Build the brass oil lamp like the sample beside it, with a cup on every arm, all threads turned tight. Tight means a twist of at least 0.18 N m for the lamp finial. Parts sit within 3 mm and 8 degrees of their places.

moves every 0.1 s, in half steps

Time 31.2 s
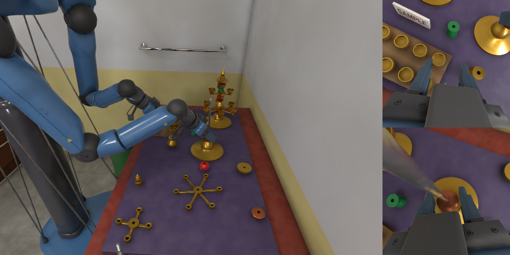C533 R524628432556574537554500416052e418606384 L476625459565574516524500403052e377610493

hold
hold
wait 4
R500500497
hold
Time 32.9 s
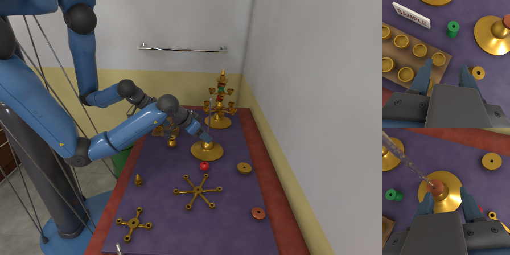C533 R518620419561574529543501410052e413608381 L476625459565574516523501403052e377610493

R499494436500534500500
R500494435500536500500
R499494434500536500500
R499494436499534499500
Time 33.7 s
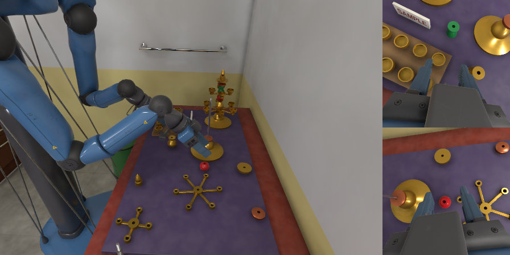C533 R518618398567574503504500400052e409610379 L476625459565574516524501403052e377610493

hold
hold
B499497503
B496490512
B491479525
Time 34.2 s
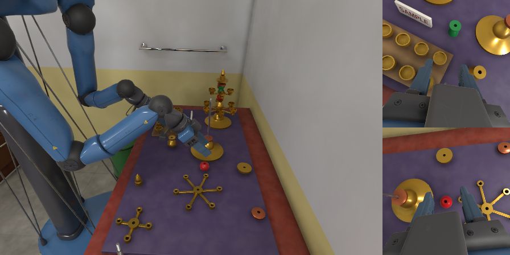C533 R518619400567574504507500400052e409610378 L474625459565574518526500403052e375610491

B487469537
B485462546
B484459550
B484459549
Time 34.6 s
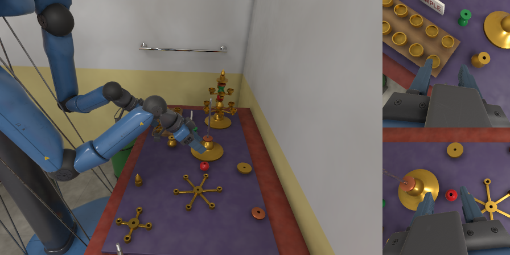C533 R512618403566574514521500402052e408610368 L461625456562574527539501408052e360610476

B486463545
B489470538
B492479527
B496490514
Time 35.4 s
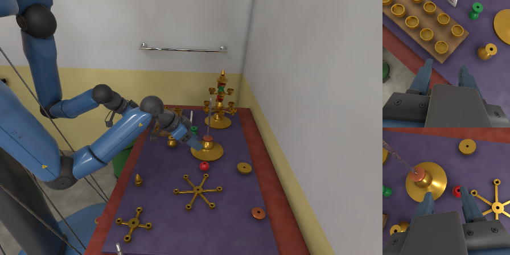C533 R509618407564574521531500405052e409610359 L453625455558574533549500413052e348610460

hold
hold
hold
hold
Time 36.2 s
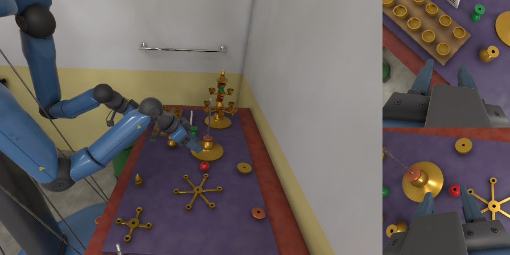C533 R509619403564574519529500404052e408610358 L453625457558574534551500414049e348610459

R499524428500516500500 L514504568500484500500
R497530409500518500500 L520506588500482500500
R499532402500520500500 L523506596500480500500
R499532405499520501500 L523504599500478500500
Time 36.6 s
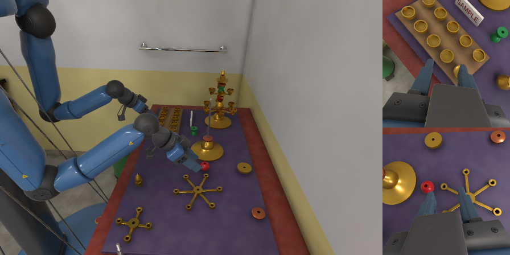C533 R508626383566574510515500401044e401612352 L458626476552574542562500422049e351611454

R499526422500518500500 L521504598500478500500
R497518443500512500500 L521506598500480500500
R499508470 L523506599501480499500
R500502492 L523506599501478499500
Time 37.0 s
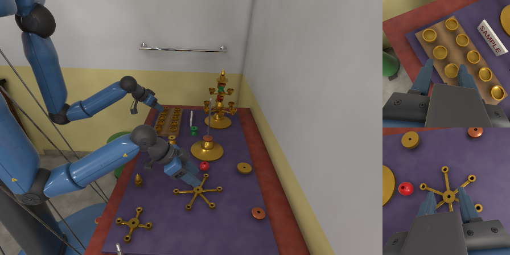C533 R508629373567574506508500400044e396612349 L463628498545574549574500432049e362613452

R500500500500502500500 L521506598501478501500
L521504592501480501500
L517502576500484500500
L511502554500488500500
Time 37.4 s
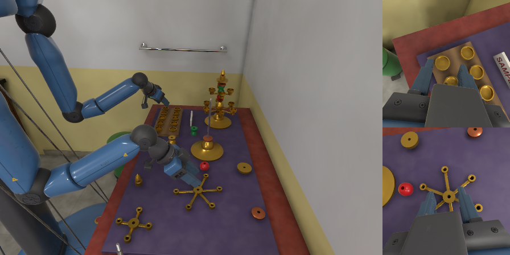C533 R508630373567574505507500400044e396612349 L467629517538575555582500443049e374612456

L506502528500492500500
hold
hold
hold
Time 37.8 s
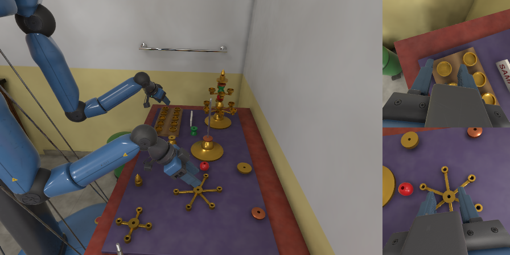C533 R508629373567574505507500400044e396612349 L467629519537575556584500445049e377612457

hold
R506514500
R508528500499500499500
R511538500
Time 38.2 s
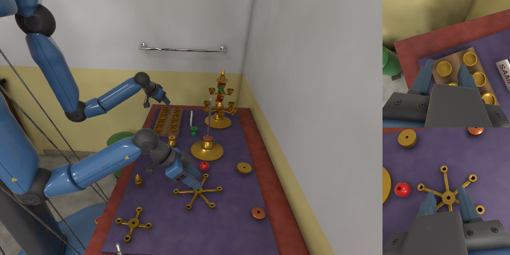C533 R509634373567574505507500400044e396612349 L467629519537575556584500445049e376612457

R511542500
R511538500
R508530500
R504518501
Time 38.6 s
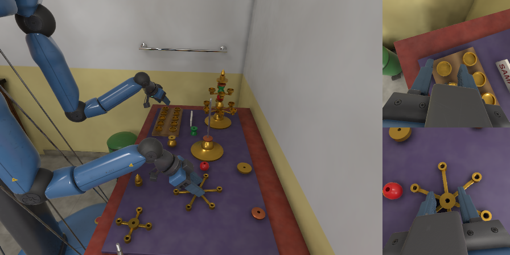C533 R512642373567574505507500400044e397612349 L467629519537575556584500445049e376612457

R501510501500500500460
R500504500500500500460
R501502499500500500460
hold
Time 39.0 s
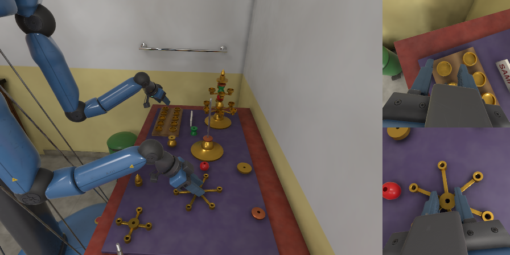C533 R512642373567574505507500400032e397612349 L467629519537575556584500445049e376612457

R500500500500500500468
hold
L500498500
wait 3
R500476500
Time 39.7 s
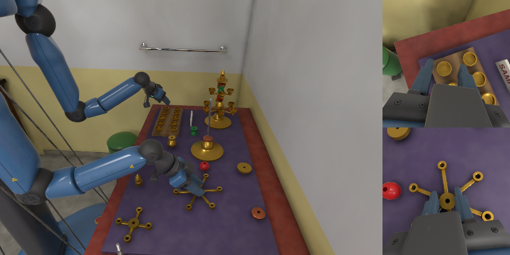C533 R512642373567574505507500400032e397612349 L467629519537575556584500445049e377612457

R499450501
R500430508
R496422518
R491414531500494500500
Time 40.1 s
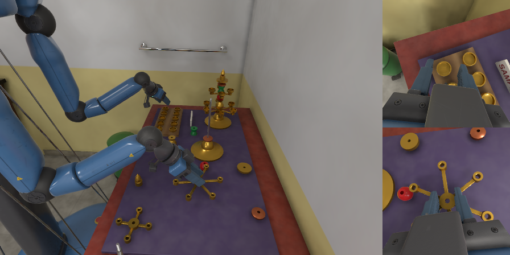C533 R511629375567574505507500400032e400612351 L467629519537575556584500445049e377612457

R490408544500490500500
R490406552500488500500
R489406559500486500500
R487406564501486499500
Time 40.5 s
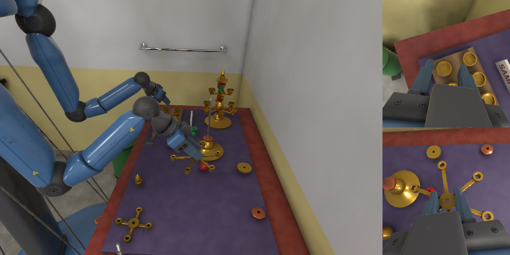C533 R509609386566575510516500401032e409610355 L467629519537575556584500445049e377612457

R487406564501486499500
R487406564500486500500
R489406565500486500500
R493408569500486500500
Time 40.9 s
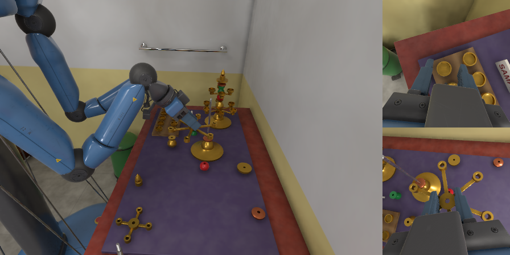C533 R507589400564575517526500403032e422605365 L467629519537575556584500445049e377612457

R501414572500486500500
R516428578501488499500
R534446585501486499500
R555472583500486500500
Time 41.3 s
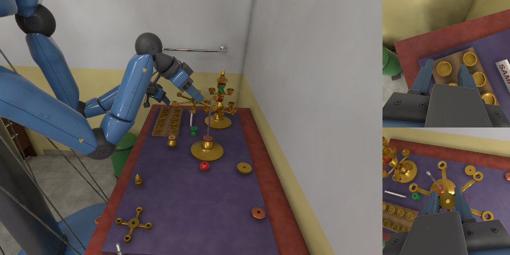C533 R509575415563574523534500406032e435595377 L467629519537575556584500445049e377612457

R566496575501486499500
R561510558501488499500
R547514538501490499500
R525508517
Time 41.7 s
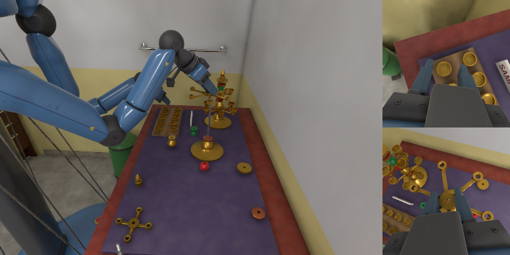C533 R522575430560575529544500410032e441588382 L468629519536575556584500445049e377612457

R506502503
hold
hold
R499506499
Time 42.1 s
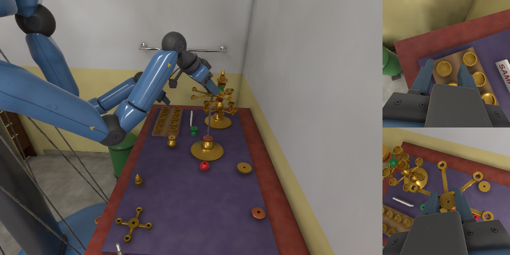C533 R524576432560574530545500411032e441588382 L467629519537575556584500445049e377612457

R499514499
R497520497
R497524497
R497536500
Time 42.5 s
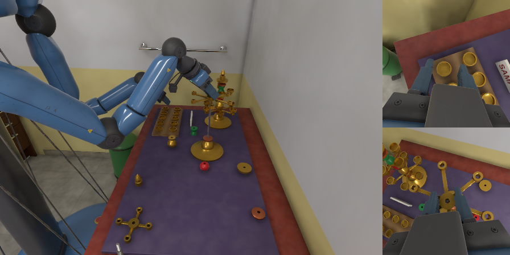C533 R524580431560574530545500411032e439590381 L467629519537575556584500445049e377612457

R497552500
R499570499
R499582499
R499588499
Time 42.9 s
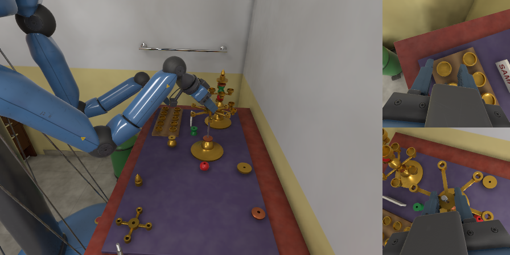C533 R524596431560574530545500410032e433596377 L467629519537575556584500445049e377612457

R499588499
R497586500
R497584500
R499570499
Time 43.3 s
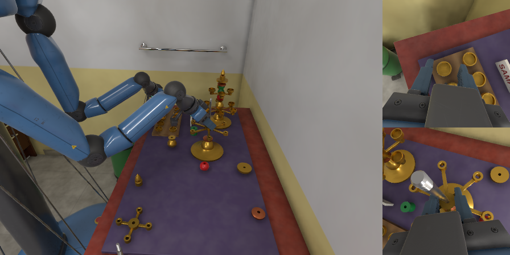C533 R524613432560574530545500411032e427601372 L467629519537575556584500445049e377612457

R499552499
R499530499
R499512499499500499510
R499502499
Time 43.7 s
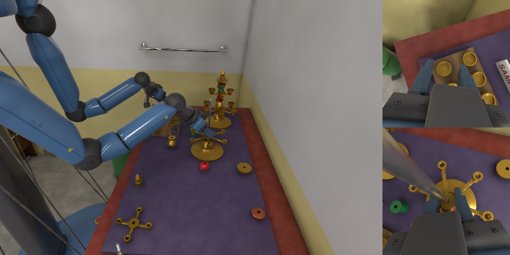C533 R524624431560574530545500411032e425602371 L467629519537575556584500445049e377612457

R497500500
hold
hold
hold
hold
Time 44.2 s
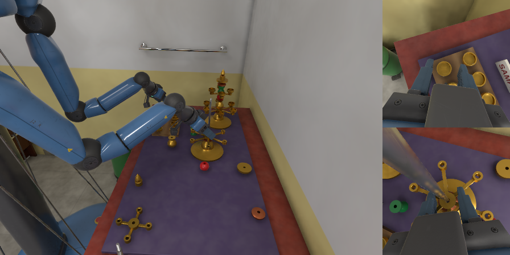C533 R524624431560574530545499411042e424602371 L467629519537575556584500445049e377612457

R500500500
hold
hold
R489484494
R475472489500500500516
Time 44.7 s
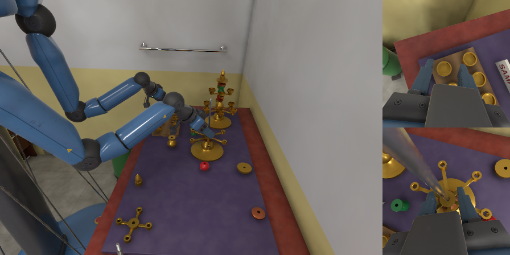C533 R522622431560574530545499411042e424602371 L467629519537575556584500445049e377612457

R458472494
R445480507500498500500
R432494523500496500500
R424508534500494500500
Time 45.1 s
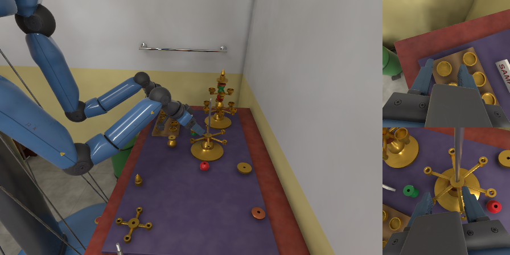C533 R509619433560574531546499411058e417605369 L467629519537575556584500445049e377612457

R417520532499492501500
R414528524500492500500
R414532513500492500500
R419534504501494501500
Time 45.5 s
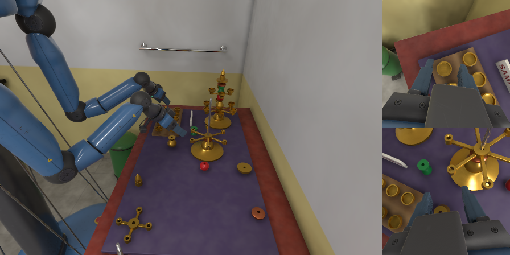C533 R490625438558574534552499414058e406609365 L467629519537575556584500445049e377612457

R435528500501494501500
R455522497
R476512499
hold
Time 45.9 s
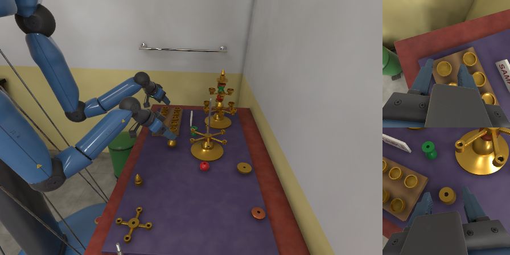C533 R482629438557574536553500415058e399611359 L467629519537575556584500445049e377612457

hold
hold
R504512501
R507528504500498500500
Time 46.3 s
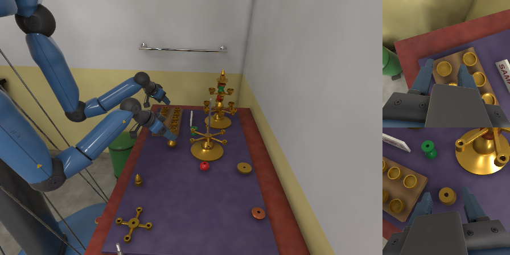C533 R482631438557574536553500415058e399611359 L467629519537575556584500445049e377612457

R508538508
R508542508
R510538507
R507530504
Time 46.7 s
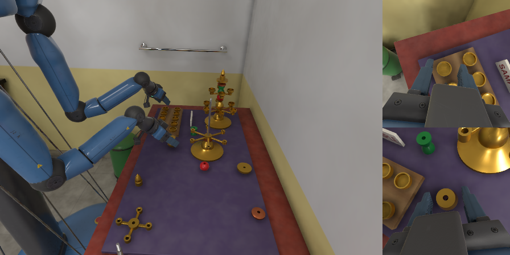C533 R484639440557574536554500416058e400611359 L467629519537575556584500445049e377612457

R504518501
R501510501500500500460
R501506501500500500460
R501502501500500500460
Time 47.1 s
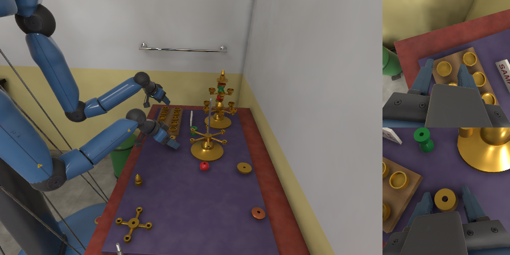C533 R485642440557574536554500416058e400611359 L467629519537575556584500445049e377612457

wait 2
R500498500500500500460
R500498500500500500490
R500498500500500500490
R500498500500500500490
hold
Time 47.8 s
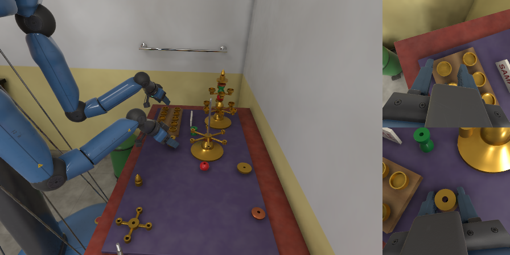C533 R485642440556574536554500416041e400611360 L467629519537575556584500445049e377612457

hold
R500474500
R501450499
R511430497
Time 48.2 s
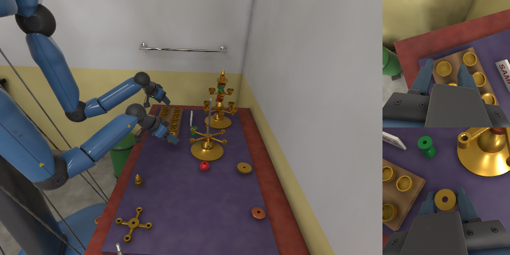C533 R485635440556575536554500416041e401611360 L467629519537575556584500445049e377612457

R520420494
R528408494
R537400494
R542396494
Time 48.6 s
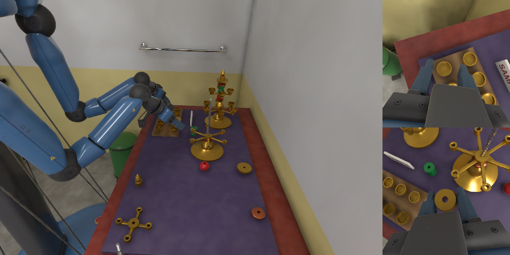C533 R492615439556575536554500416041e408609366 L467629519537575556584500445049e377612457

R544398493
R542400492500500500500
R542400492
R551402489
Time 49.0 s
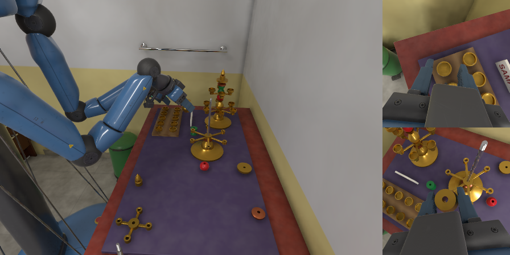C533 R502593437556575536554500416041e421602375 L467629519537575556584500445049e377612457

R558408487
R569418484
R576432483
R571458483
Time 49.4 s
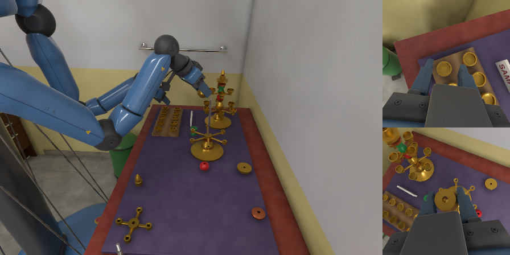C533 R518577433556575536554500416041e437591381 L467629519537575556584500445049e376612457

R557478486
R533490490
hold
hold
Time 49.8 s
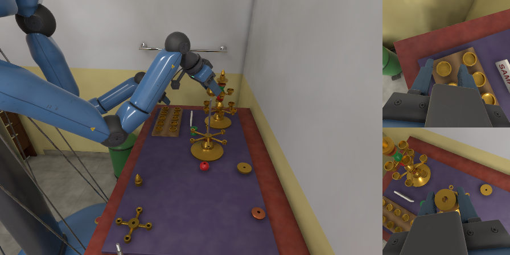C533 R524576432556575536554500416041e443587381 L468629519537575556584500445049e377612457

hold
hold
hold
R499506499
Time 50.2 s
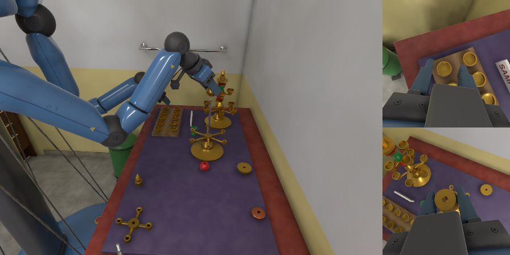C533 R524576432556575536554500416041e443588381 L467629519537575556584500445049e377612457

R497514500
R497518500
R497520500
R499532499
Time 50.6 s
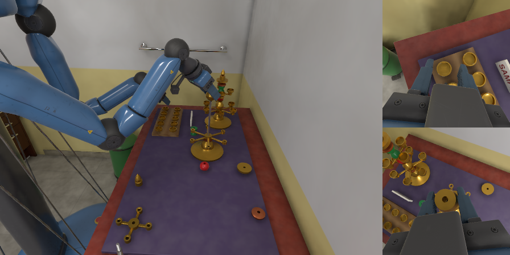C533 R524581432556575536554500416041e441590379 L467629519537575556584500445049e377612457

R499546499
R499562499
R499576499
R499584499
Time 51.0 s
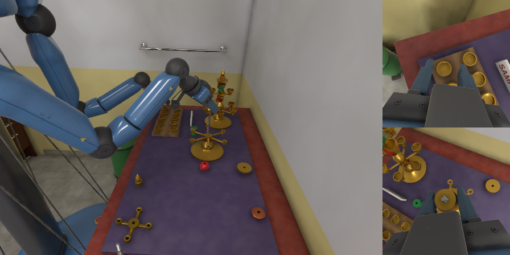C533 R524594432556575536554500416041e435595376 L467629519537575556584500445049e377612457

R497584500
R497582500
R499578499
R499566499
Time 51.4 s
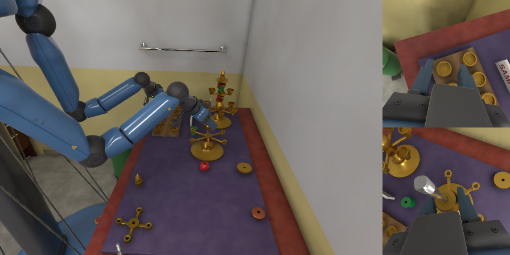C533 R524615432556575536554500416041e429600372 L467629519537575556584500445049e377612457

R499550499
R497528500
R497512500500500500511
R500502500
